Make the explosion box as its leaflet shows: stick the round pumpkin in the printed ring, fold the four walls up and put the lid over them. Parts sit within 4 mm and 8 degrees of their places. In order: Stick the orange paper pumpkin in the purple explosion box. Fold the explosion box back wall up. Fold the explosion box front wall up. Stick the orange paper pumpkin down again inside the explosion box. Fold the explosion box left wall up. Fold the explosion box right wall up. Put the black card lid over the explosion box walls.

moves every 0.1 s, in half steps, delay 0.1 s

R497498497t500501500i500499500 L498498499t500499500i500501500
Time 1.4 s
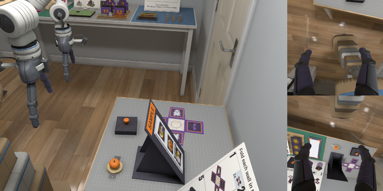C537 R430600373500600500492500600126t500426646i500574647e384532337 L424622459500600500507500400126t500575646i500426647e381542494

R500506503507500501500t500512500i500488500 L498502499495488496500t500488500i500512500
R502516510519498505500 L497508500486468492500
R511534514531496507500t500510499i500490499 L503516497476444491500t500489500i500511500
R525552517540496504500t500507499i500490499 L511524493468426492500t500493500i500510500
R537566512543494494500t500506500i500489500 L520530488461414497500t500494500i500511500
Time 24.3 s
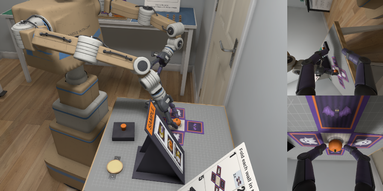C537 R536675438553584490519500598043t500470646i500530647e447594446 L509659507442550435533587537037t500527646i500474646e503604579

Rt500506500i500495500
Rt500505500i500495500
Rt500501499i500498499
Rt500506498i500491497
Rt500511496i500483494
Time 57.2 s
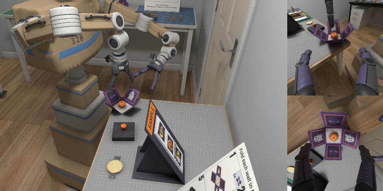C537 R476653470500600501567499574126t500426647i500574647e436563438 L499664498439540432426501567126t500575646i500426647e501614579

hold
L496496502500500500500
hold
hold
hold
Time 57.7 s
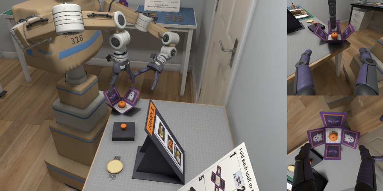C537 R476653470500600500567500575126t500426647i500574647e436563438 L499664498439540431425500566126t500575646i500426647e501613579

hold
R496498499 L493496502
hold
L493498502
R498498499
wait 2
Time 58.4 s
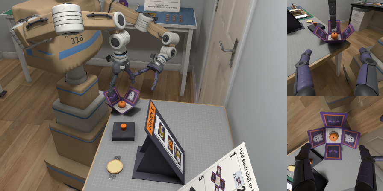C537 R476653470500600500567500575126t500426647i500574647e436563438 L499664498439540431425500566126t500575646i500426647e501614579

Rt500496497i500504498
Rt500487492i500513493
Rt500478485i500522487
Rt500477483i500523484
Ri500517487
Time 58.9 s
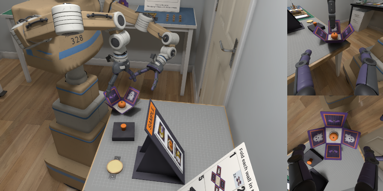C537 R476653470500600500567500575126t500405633i500593636e436563438 L499664498439540431425500566126t500575646i500426647e501614579

hold
Ri500504497
Rt500500499
R497500503 L494496501
R496510502 L488504493497500500500
R497524500 L478516482495500503500
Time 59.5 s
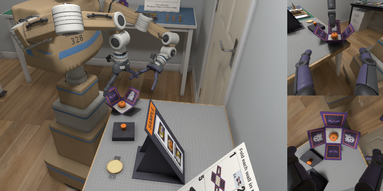C537 R475654470500600500567500575126t500399626i500602629e436564438 L498664497439540431425500566126t500575646i500426647e500614578

R496542499 L468532469491500508500
R496554499 L463542457488500511500
R496556499 L463542457488500511500
R496550499 L465536464488498508500
R497532500 L476522478491498505500
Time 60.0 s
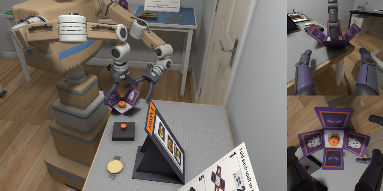C537 R475667469500600500567500575126t500399626i500602629e439573437 L490674487436528429426500567126t500575646i500426647e491621567

R497516503 L485510490
hold
R497500500
R497498500
hold
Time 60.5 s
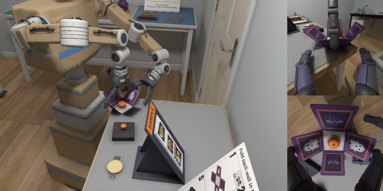C537 R475669469500600500567500575126t500399626i500602629e440574437 L489676485436526428425500566126t500575646i500426647e489623566

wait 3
L497494503
hold
hold
L496496505
hold
Rt500511509i500488507
